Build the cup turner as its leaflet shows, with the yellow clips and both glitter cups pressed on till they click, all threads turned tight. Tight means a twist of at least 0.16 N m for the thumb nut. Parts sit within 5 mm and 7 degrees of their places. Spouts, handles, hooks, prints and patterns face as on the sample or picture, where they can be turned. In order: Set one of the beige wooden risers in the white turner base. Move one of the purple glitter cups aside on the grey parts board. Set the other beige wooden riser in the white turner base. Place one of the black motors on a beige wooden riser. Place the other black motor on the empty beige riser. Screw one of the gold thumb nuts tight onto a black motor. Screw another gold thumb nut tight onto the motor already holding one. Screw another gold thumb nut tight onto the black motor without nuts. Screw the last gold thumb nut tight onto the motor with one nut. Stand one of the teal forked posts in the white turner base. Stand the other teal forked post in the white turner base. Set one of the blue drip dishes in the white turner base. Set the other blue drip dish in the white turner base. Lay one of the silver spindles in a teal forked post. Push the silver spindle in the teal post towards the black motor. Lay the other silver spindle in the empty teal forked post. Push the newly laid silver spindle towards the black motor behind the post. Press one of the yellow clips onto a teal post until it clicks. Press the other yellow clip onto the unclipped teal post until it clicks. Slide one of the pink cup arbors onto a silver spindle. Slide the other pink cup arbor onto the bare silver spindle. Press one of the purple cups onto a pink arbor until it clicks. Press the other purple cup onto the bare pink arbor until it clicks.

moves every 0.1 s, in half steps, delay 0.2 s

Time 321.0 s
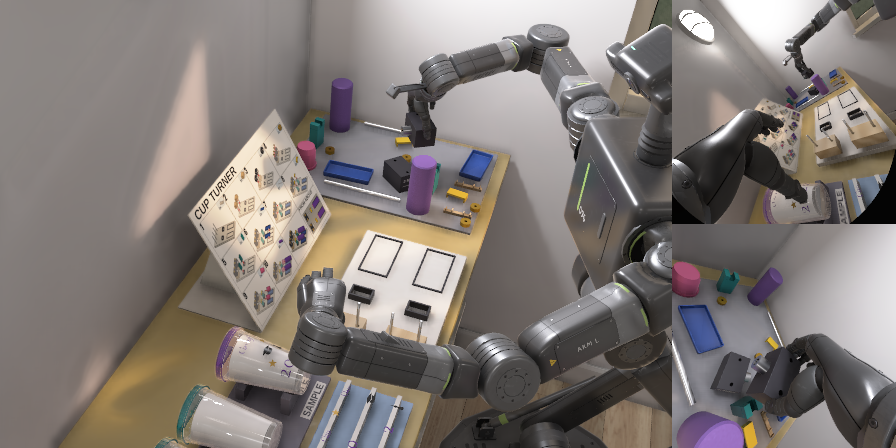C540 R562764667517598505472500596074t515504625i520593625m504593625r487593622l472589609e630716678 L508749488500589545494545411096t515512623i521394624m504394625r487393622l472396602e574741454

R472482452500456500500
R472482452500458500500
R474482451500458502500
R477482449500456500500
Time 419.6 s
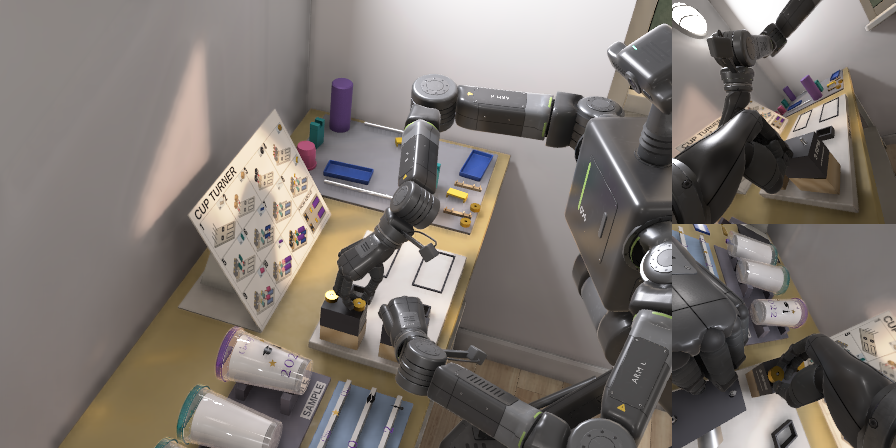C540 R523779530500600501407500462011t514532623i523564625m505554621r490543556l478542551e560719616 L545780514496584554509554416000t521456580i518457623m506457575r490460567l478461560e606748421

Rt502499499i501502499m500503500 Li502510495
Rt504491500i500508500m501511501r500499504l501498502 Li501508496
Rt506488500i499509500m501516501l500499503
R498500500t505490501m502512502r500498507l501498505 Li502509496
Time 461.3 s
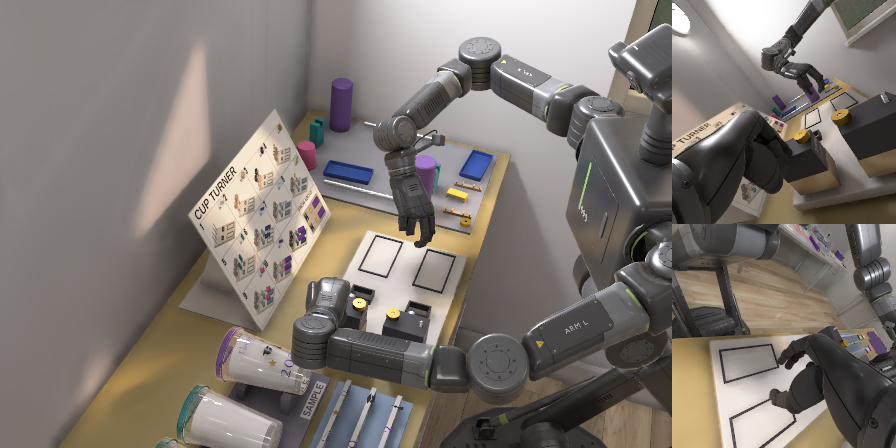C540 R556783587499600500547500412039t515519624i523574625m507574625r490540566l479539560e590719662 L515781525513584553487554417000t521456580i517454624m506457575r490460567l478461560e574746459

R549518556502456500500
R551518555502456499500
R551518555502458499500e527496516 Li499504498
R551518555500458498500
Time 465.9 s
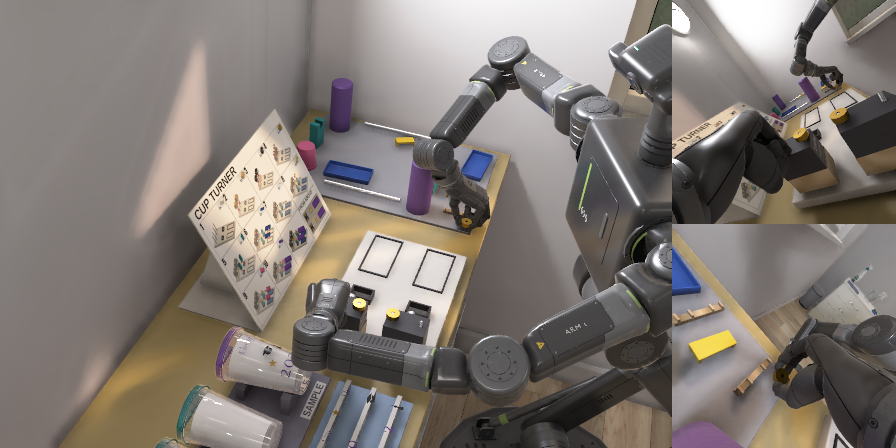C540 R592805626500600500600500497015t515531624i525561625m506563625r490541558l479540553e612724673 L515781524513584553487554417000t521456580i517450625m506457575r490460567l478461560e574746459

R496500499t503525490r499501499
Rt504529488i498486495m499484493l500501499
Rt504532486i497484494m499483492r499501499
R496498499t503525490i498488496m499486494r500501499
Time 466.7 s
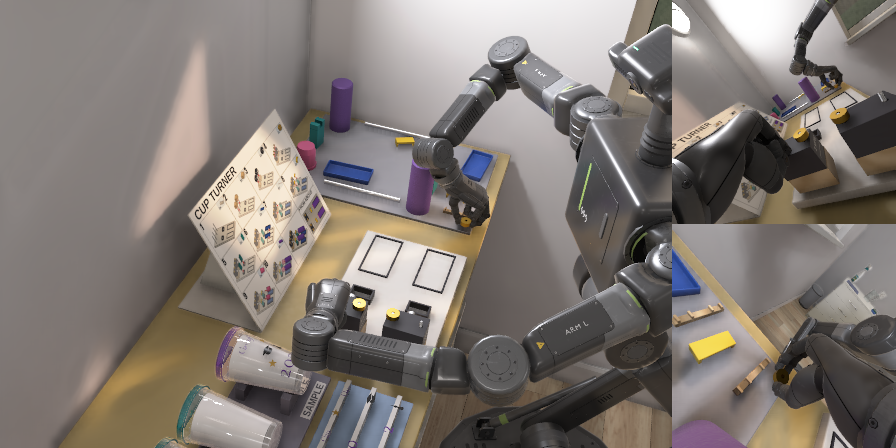C540 R591803626500600500600500496016t515531624i524561625m506563625r490542556l478542551e612723673 L515781524513584553487554417000t521456580i517450625m506457575r490460567l478461560e574746459

R475468433500540498500
R473476430500542498500
R473482430498544500500t502526490i497487495m500486494
R473482432500544500500t503530487i497486494m500484493
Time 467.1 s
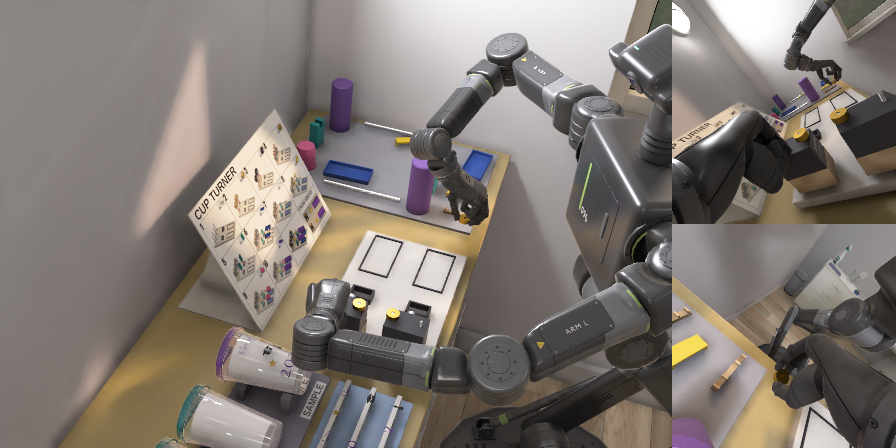C540 R588795616500600500597500476016t516531624i524561625m506563625r490543556l478542551e609721673 L515781524512584553487554417000t521456580i517450625m506457575r490460567l478461560e574746459

R473482430500544500500t503533485i497484493m500483492
R473482430500542500500t503532486
R473482430498542501500t502526489i498488495m499486493
R473482430498542501500t503530487i497486495m498484493e476494488
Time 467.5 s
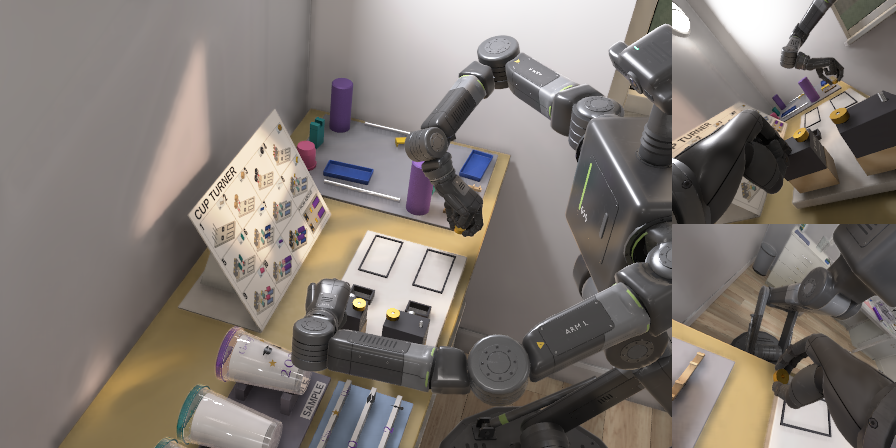C540 R583791603501600501586500449015t515531624i524560625m507563625r490543556l478542551e604722670 L515781524513584553487554417000t521456580i517450625m506457575r490460567l478461560e574746459

R473482432498542500500t504533485i497485494m498483492
R475482433500542500500t504535484i496484494m499482491
R473482430498544500500t504532486i497485494m500483492
R473482430498544501500t503526490i498487496m500486494
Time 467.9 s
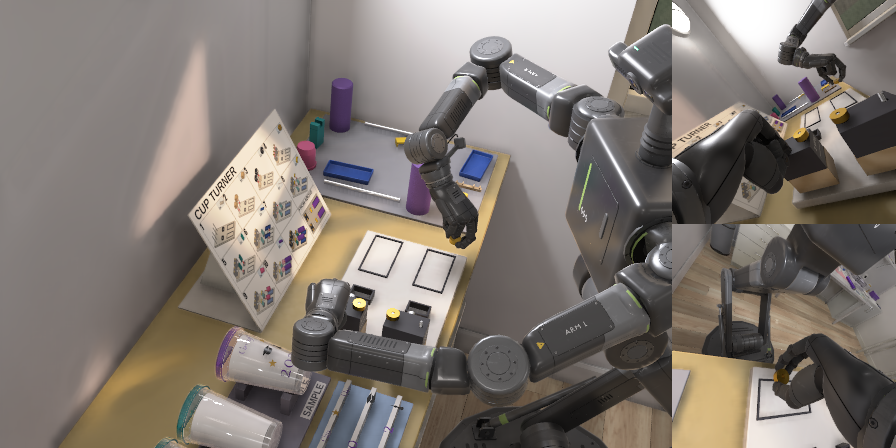C540 R578788590501600500569500427015t515531624i524560625m505563625r490543556l478542551e598721667 L515781524513584553487554417000t521456580i517450625m506457575r490460567l478461560e574746459

R475482433498542500500t503529487i498485494m500484492
R475482433500542500500t504533485i497484493m500482491e468490478
R473482432500544500500t503531486i497485494m500483492e465484475 Li497495500
R473480430500544502500t503525490i498488496m499486494e464486471
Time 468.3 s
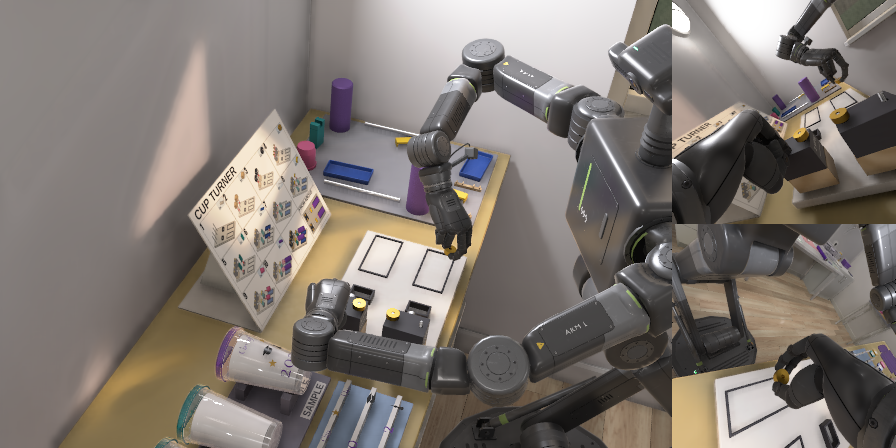C540 R574785576501600500546499411015t515531624i524560625m506563625r490543556l478542551e593721664 L515781524513584553487554417000t521456580i517449625m506457575r490460567l478461560e574746459

R475482431500544500500t503529488i498487495m497485493e463486473
R475480433498542500500t504532486i497485494m498483492
R473484432498544500500t503530487
R473482432498544500500t503525491i498488496m500486494 L503528505
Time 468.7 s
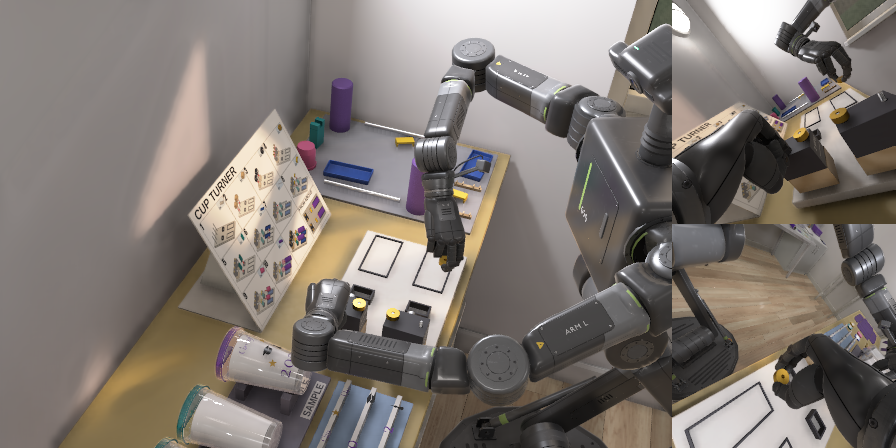C540 R569781563500600500519500402015t515531624i524561625m506563625r490543556l478542551e586718659 L515781524513584553487554417000t521456580i517450625m506457575r490460567l478461560e574746459

R473482430500544500500t503528489i498486495m498485493
R473480430500544500500t504532486i497485494m498483492
R475482433500544500500t504533485i497484493
R473482432500544502500
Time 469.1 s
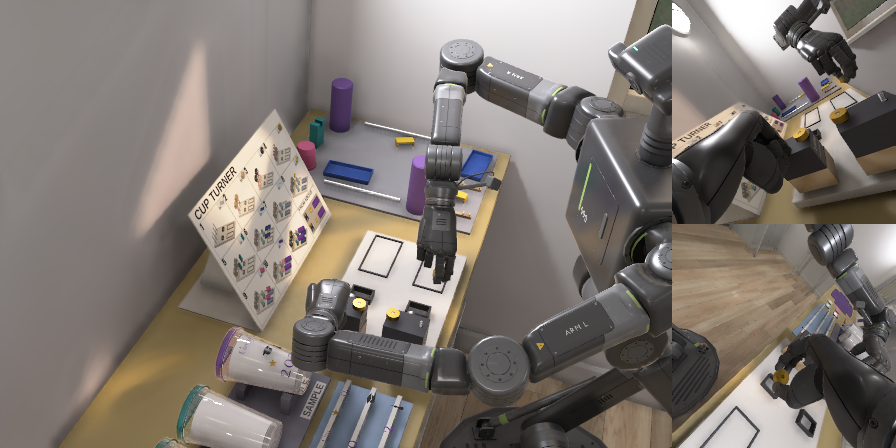C540 R564778549500600500491500400016t515531624i524560625m507563625r490543556l478542551e578716651 L515781524513584553487555417000t521456580i517449625m506457575r490460567l478461560e574746459

R473482432498544501500
R473480432498544500500t503526490i498489496m498486494e459496429 Li497496500
R475480433498544500500t503523492i498490497m498487495e461494421 Li497496500
R475480433500544500500m499487494 Li497496500
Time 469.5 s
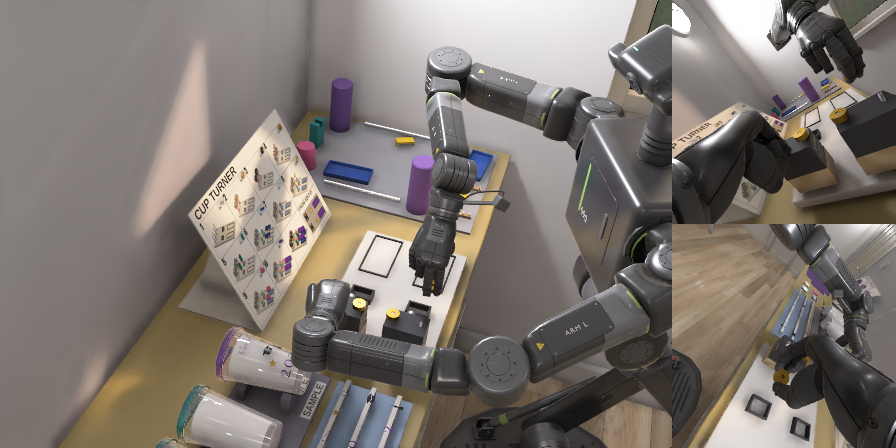C540 R560775536500600500463499407015t515531624i524560625m507563625r490543556l478542551e569714639 L515781524513584553487555417000t521456580i517449625m506457575r490460567l478461560e574746459

R475482433500544500500t503524491i497489496m500486494 Li497496500
R474486436500542500500t502522492m500487494
R481500450500532500500
R487516468500520500500
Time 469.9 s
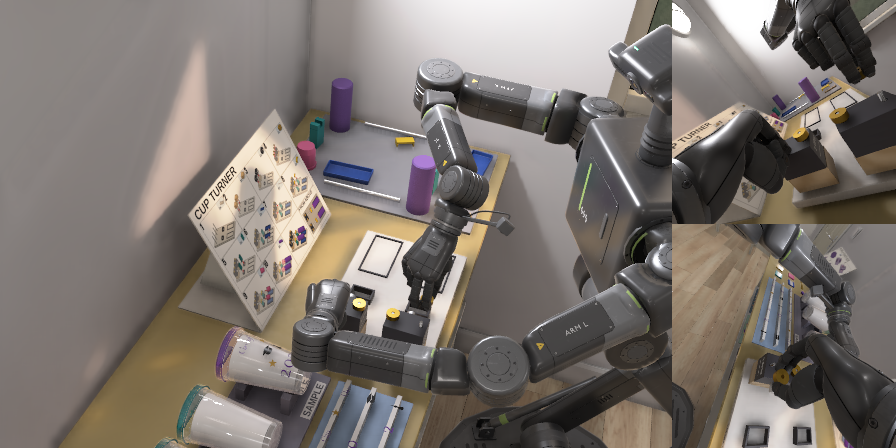C540 R555771523500600500438500421016t516531624i524561625m507563625r490543556l478542551e562714623 L515781524513584553487555417000t521456580i517449625m506457575r490460567l478461560e574746459

R493518488500510502500t502524491
Li498498500
Rt502525491
hold
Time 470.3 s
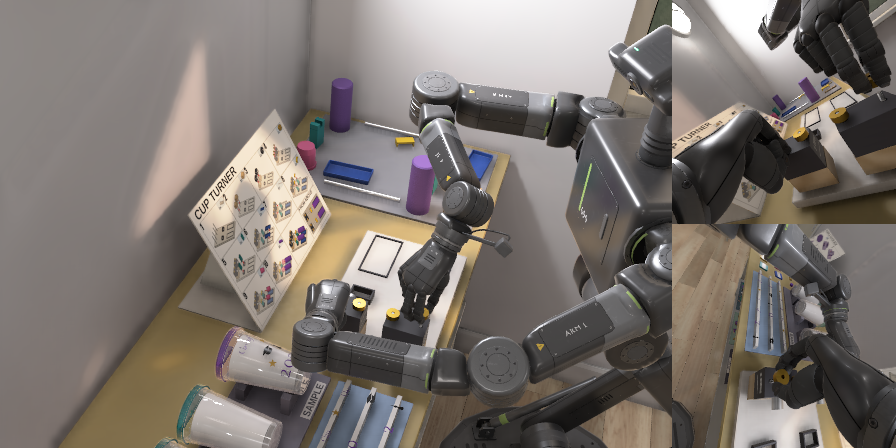C540 R553773517499600500428500430016t515530624i523561625m507563625r490543556l478542551e559716613 L515781524513584553487555417000t521456580i517449626m506457575r490460567l478461560e574746459

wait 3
R499498504
Li498498500
hold
R499500504
hold
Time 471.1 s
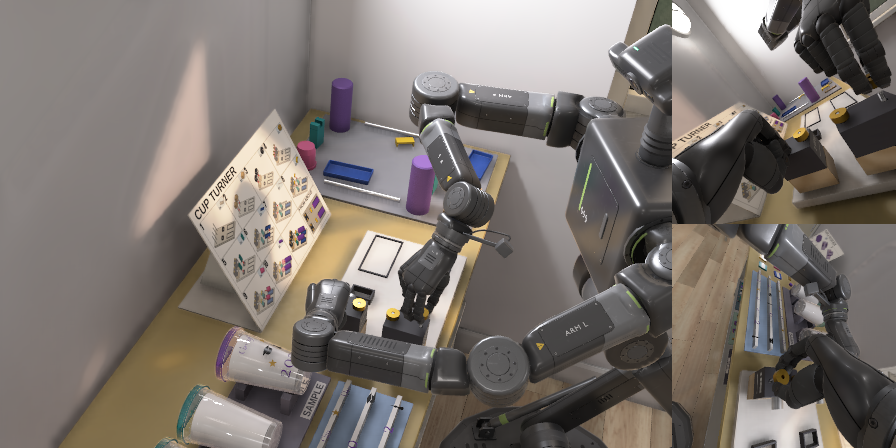C540 R553773517499600500428499430016t515530624i523561625m507563625r490543556l478542551e559716613 L515781524513584553487555417000t521456580i517449625m506457575r490460567l478461560e574746459

hold
R500500502 Li498498500
R500504502499500498500
R500506500
R500508500
R500510500
R500512502 Li498498500
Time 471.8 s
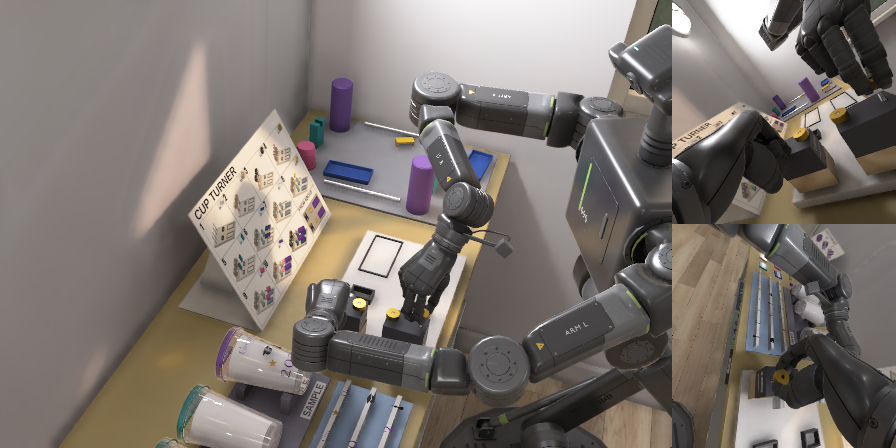C540 R553774517500600500428500430016t515530624i523561625m507563625r490543556l478542551e559716613 L515781524513584553487555417000t521456580i517449625m506457575r490460567l478461560e574746459

R500512502
R500512502
R500512502
R499512504
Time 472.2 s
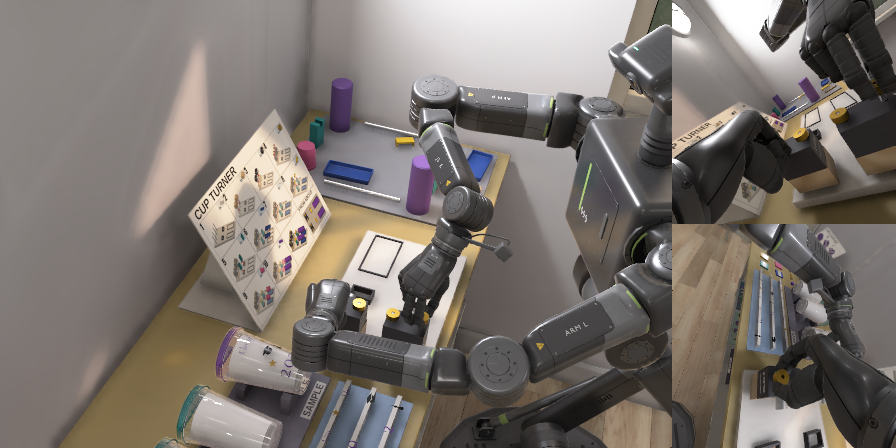C540 R553776517500600500428500430016t515530624i523561625m507563625r490543556l478542551e559718613 L515781524513584553487555417000t521456580i517449625m506457575r490460567l478461560e574746459

R499510504
hold
R500502502t502526490i499488495m499486493
Rt503530487i498486494m499484492
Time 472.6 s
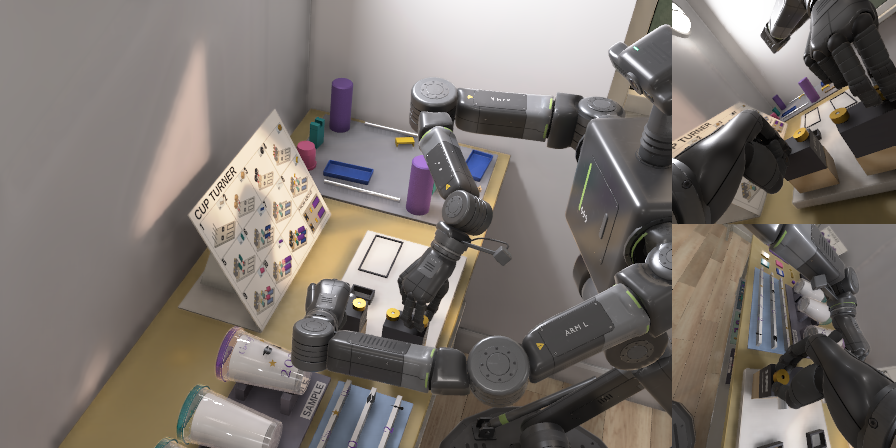C540 R553778517500600499428500430016t515530624i523560625m507563625r490543556l478542551e559719613 L515781524513584553487555417000t521456580i517449625m506457575r490460567l478461560e574746459

Rt503533485i498484494m499482491
Rt503528489i498488495m499486493
Rt501510497i499496499m499495498
Rt500499500i499501500m499500500
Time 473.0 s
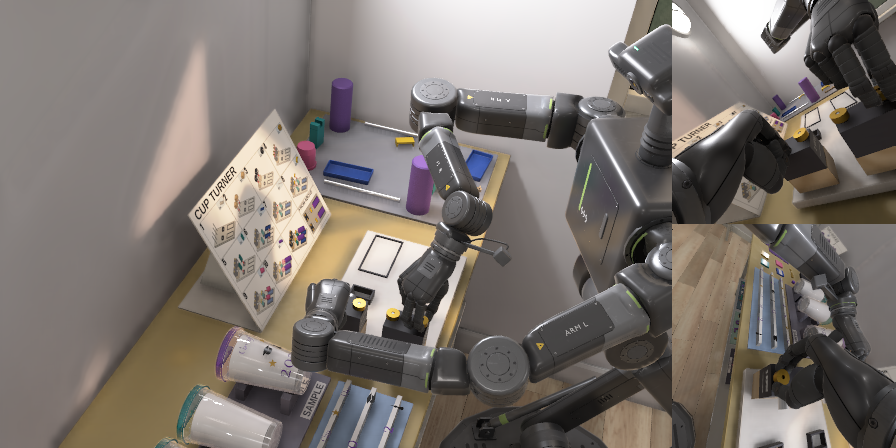C540 R553779517500600499428500430015t515530624i524560625m507562624r490543556l478542551e559720613 L515781524513584553487555417000t521456580i517450625m506457575r490460567l478461560e574746459

Rt500498500i500502500m500501500
Rt500498500i500502500m500502500
Rt501498500i500502500m500502500
Rt500496500i500506500m500505500r500499501l500499501
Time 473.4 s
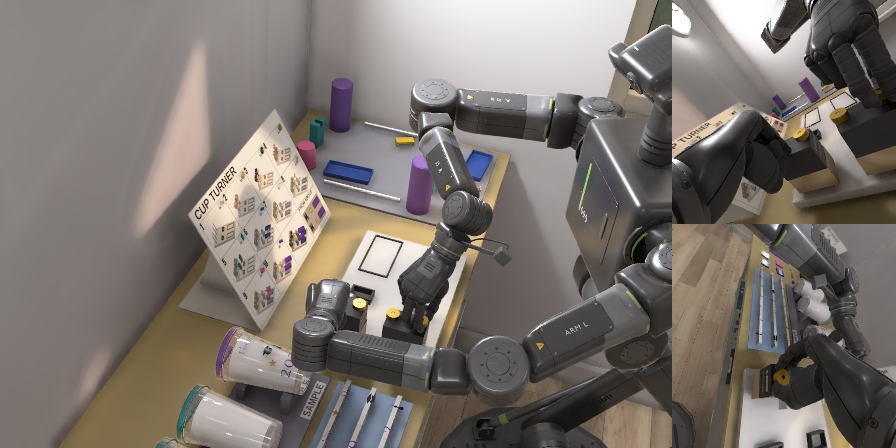C540 R553778517500600499428500430019t515528624i524561625m506564625r490543556l478542551e559720613 L515781524513584553487555417000t521456580i517449625m506457575r490460567l478461560e574746459

Rm500505500r500499502
Ri500505500m500503500r500499505l501498505
Rr500499504l501499504
R500498500r500499507
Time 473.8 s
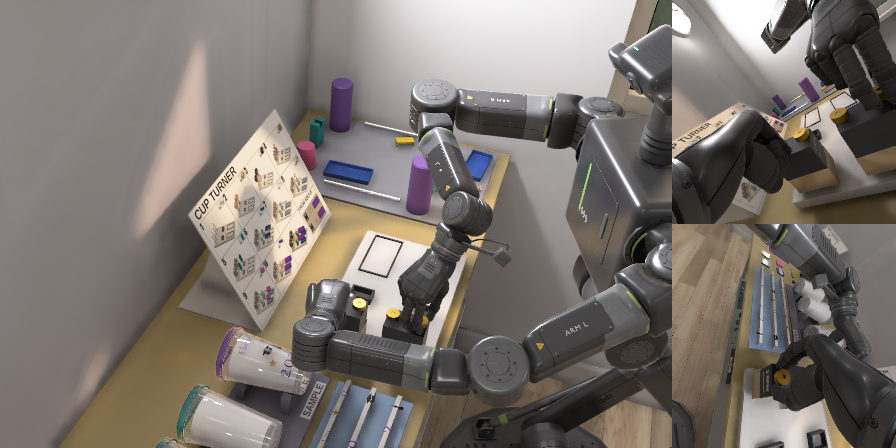C540 R553779517500600500428500430027t515525624i524566625m506569625r490542557l478541551e559720613 L515781524513584553487555417000t521456580i517450625m506457575r490460567l478461560e574746459

R515496495l500499505e498494491
R526496494r500499505e497492485
R502496519500500498500r500500502
R465498543m500499500r500500501
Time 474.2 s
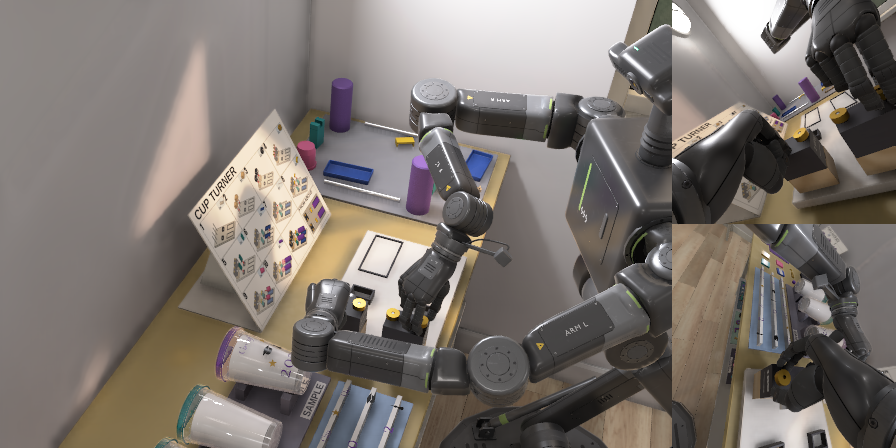C540 R554779516500600500428500430030t515524624i524569625m506569625r490541564l479539556e559720612 L514781524513584553487555417000t521456580i517450625m506457575r490460567l478461560e574746459

R447498535
R461500499m500497500
R498500463i499498500m500499500
R533500448
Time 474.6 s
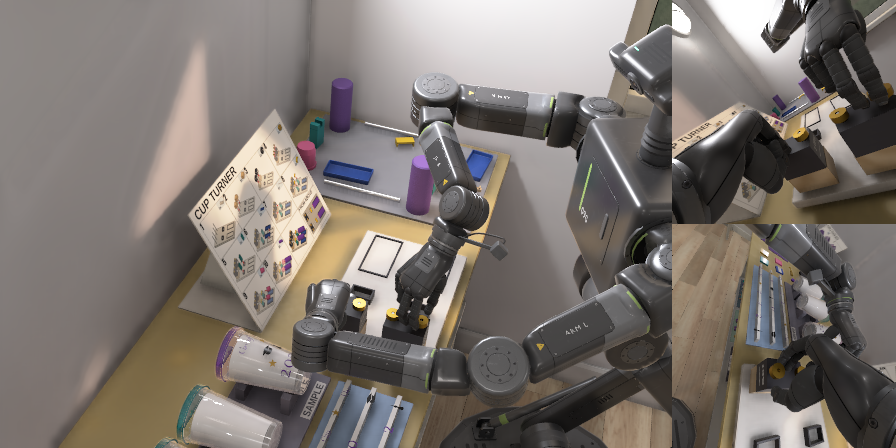C540 R551778521501600500428500430031t515524624i524571625m506570625r490540566l478539559e560718617 L515781524513584553487555417000t521456580i517449625m506457575r490460567l478461560e574746459

R548500470
R538498503t503504500e499498496 Li498497500
R498500543t501502500i500501500e507492541 Li498497500
R461500561e513490560
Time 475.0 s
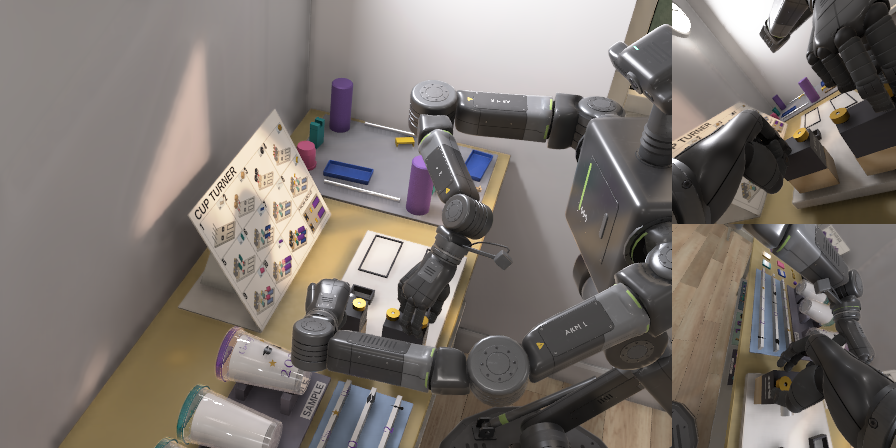C540 R555778513501600500429501430031t514523624i523569625m506569625r490540566l478539559e559719609 L515781524513584553487555417000t521456580i517450625m506457575r490460567l478461560e574746459

R446500537
R462500495i500499500
R499500459i500498500 Li498497500
R532500450
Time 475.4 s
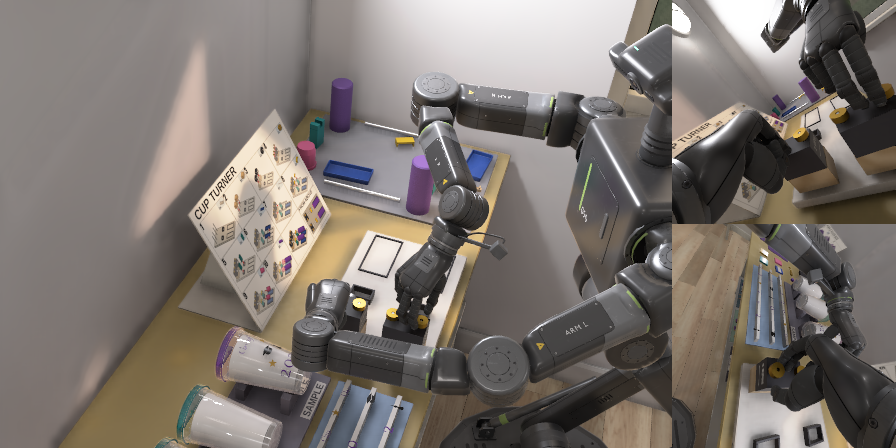C540 R551778521501600500428500430031t515525624i524571625m507569625r490540566l478539559e560718617 L514781524513584553487555417000t521456580i517450625m506457575r490460567l478461560e574746459

R548500472
R540498503t503504500
R500500543e508492539
R461500561
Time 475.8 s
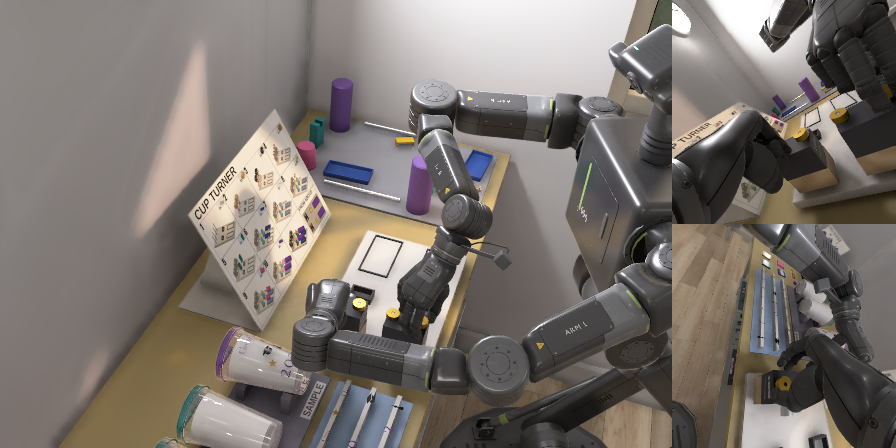C540 R555778513501600500429501430031t514523624i524569625m506569625r490540566l478539559e559719609 L515781524513584553487555417000t521456580i517449625m506457575r490460567l478461560e574746459

R446500537
R462500497
R499500459
R532500450
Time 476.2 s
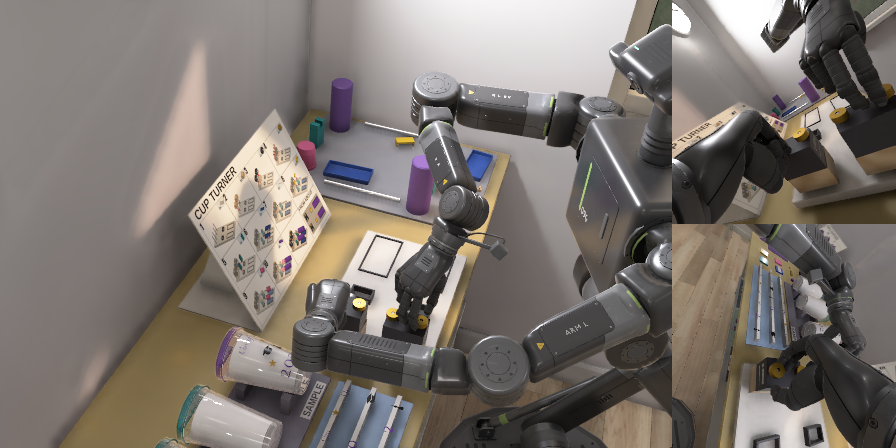C540 R551778521501600500428500430030t515525624i524571626m507570625r490540566l478539559e560718617 L515781524513584553487555417000t521456580i517450625m506457575r490460567l478461560e574746459

R548498472
R538498503
R498500543t500501500e507496541
R461500561e513490560
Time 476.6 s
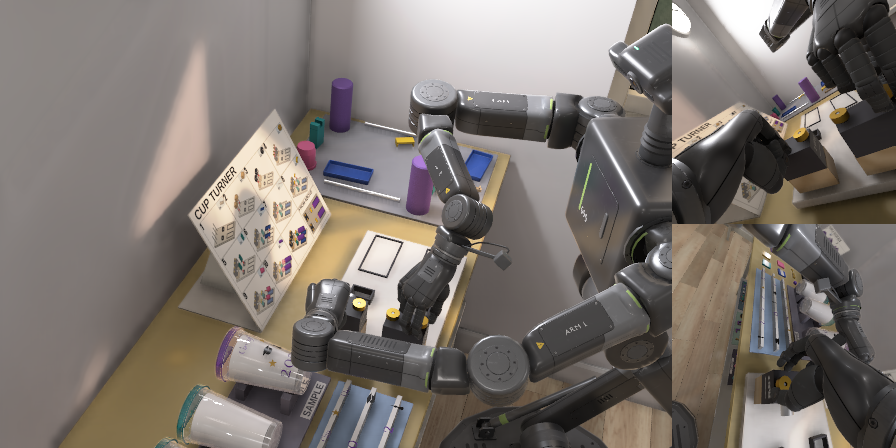C540 R555778513501600500429501430031t515523625i524570625m506569625r490540566l478539559e559719609 L515781524513584553487555417000t521456580i517449625m506457575r490460567l478461560e574746459

R448500537e508490537
R462500497
R499500459
R533498448
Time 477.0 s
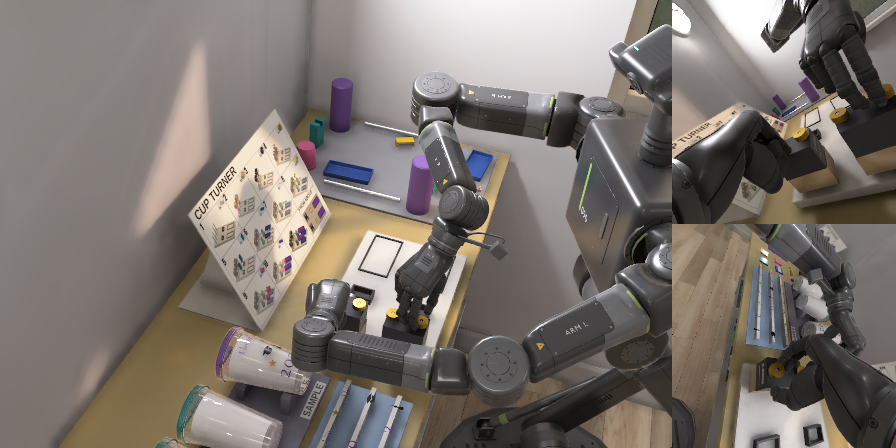C540 R551778521501600500428500430031t515524625i524571626m507570625r490540566l478539559e560718617 L514781524513584553487555417000t521456580i517450625m506457575r490460567l478461560e574746459

R548500472
R540500505
R498500543
R462500559e512488556
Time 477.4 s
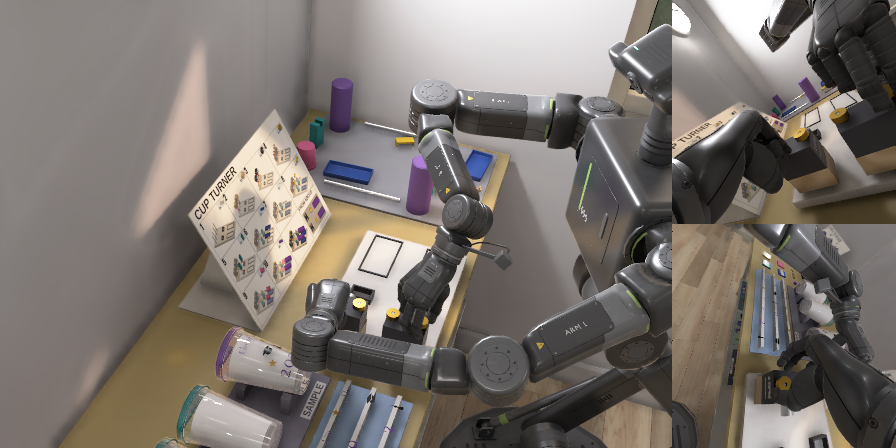C540 R555778513501600500429501430031t514523625i524570625m506569625r490540566l478539559e559719609 L515781524513584553487555417000t521456580i517449625m506457575r490460567l478461560e574746459

R447500535 Li499498500
R462500497
R499498461
R532500450
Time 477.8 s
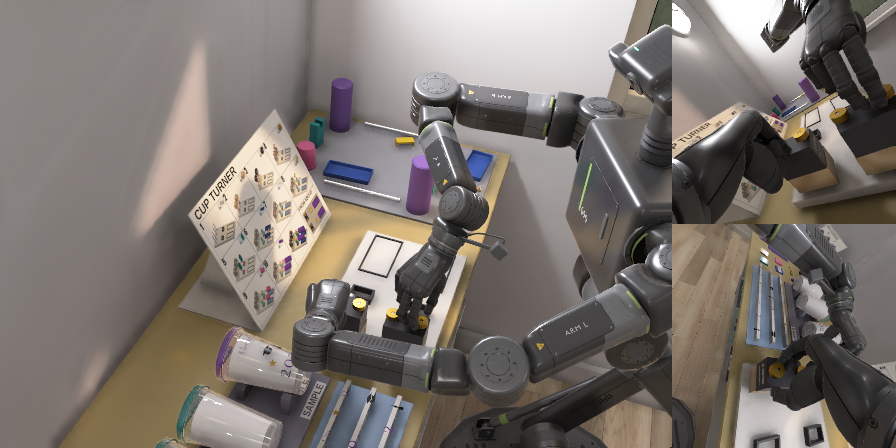C540 R551778521501600500428500430031t515524625i524571626m507570625r490540566l478539559e560718617 L514781524513584553487555417000t521456580i517450625m506457575r490460567l478461560e574746459

R548500472
R540500503
R498498543
R462500559
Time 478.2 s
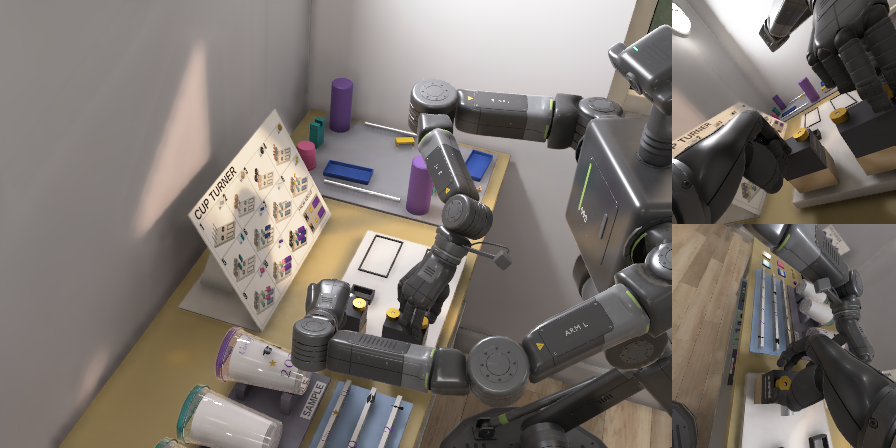C540 R555778513501600500429501430031t514523625i524570625m506569625r490540566l478539559e558719609 L514781524513584553487555417000t521456580i517449625m506457575r490460567l478461560e574746459

R446500537e508490537
R462500495e498490491 Li499498500
R499498461
R532500450
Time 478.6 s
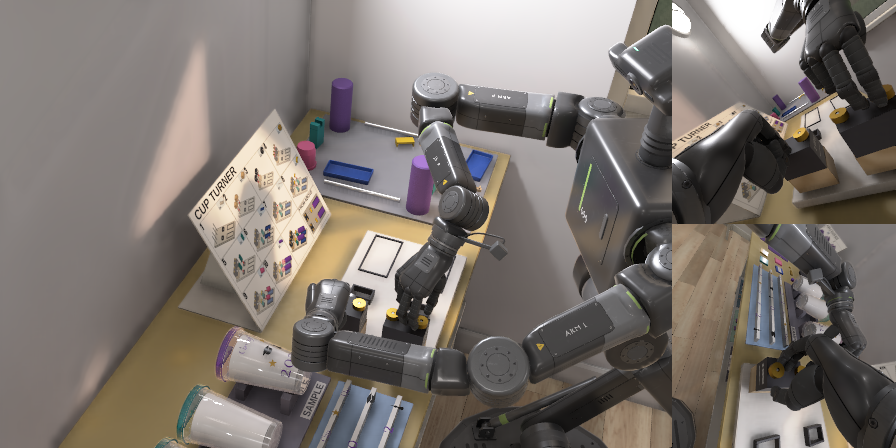C540 R551778521501600500428500430031t515524625i524571626m507570625r490540566l478539559e560718617 L514781524513584553487555417000t521456580i517450625m506457575r490460567l478461560e574746459

R548500472
R540500505
R500500543
R462500559
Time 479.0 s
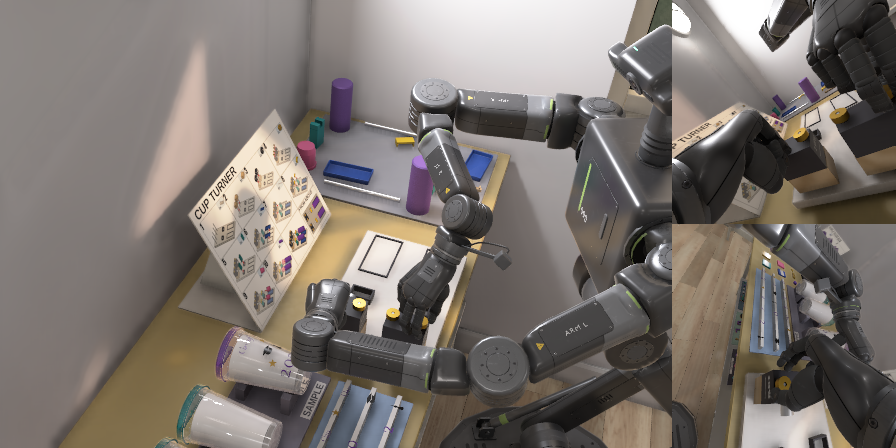C540 R555778513501600500429501430031t514523625i524570625m506569625r490540566l478539559e558718609 L515781524513584553487555417000t521456580i517449625m506457575r490460567l478461560e574746459

R446500537
R462500497e499494496
R499500461e490494453
R528500449
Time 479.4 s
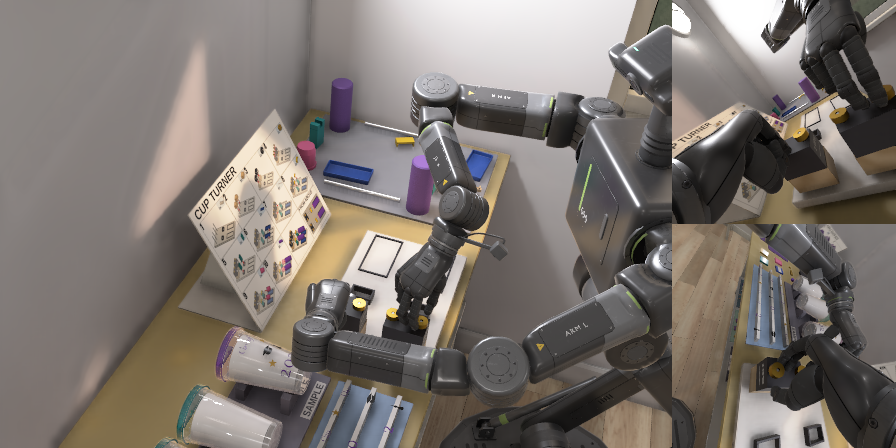C540 R551778521501600500428500430031t515524625i524571626m507570625r490540566l478539559e560718617 L514781524513584553487555417000t521456580i517450625m506457575r490460567l478461560e574746459

R533500473
R518498502
R504498519
R499500514
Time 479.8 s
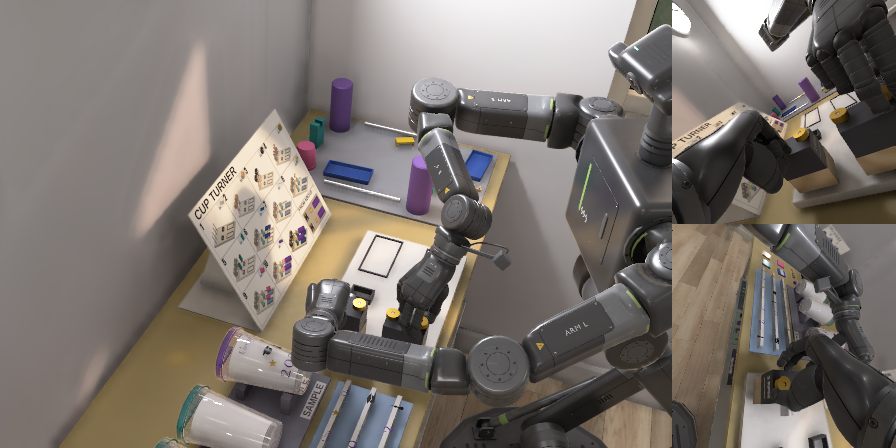C540 R554779513501600500429501430032t514523625i524569625m506569625r490540566l478539559e558718609 L515781524513584553487555417000t521456580i517449625m506457575r490460567l478461560e574746459

hold
hold
hold
R512498501
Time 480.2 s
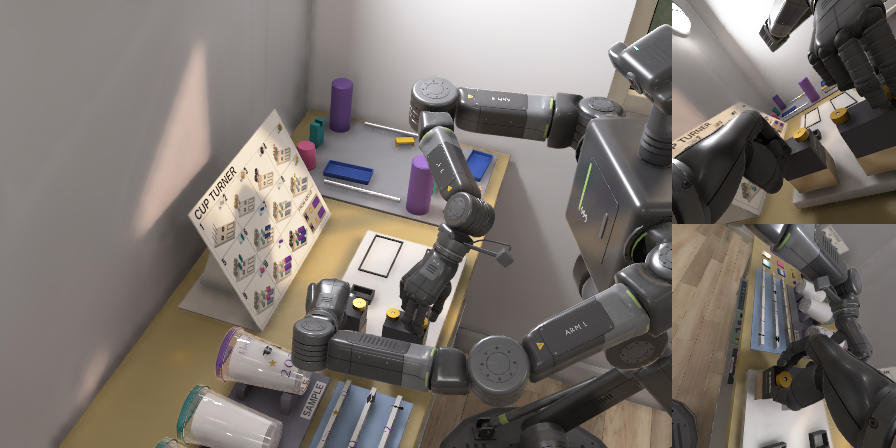C540 R554778516501600500428500430030t515524625i524569625m506569625r490540566l478539559e559718611 L514781524513584553487555417000t521456580i517450625m506457575r490460567l478461560e574746459

R521498505
R498500526
R460500548
R447500535
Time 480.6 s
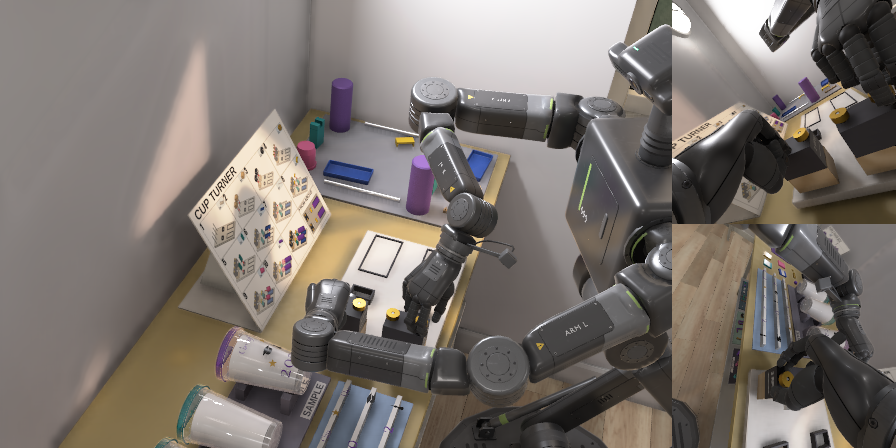C540 R556778515501600500428500430030t515524625i524569625m507570625r490540566l478539559e559718611 L514781524513584553487555417000t521456580i517449625m506457575r490460567l478461560e574746459

R461500499
R501500461e490496455 Li499498500
R530500449
R548500470
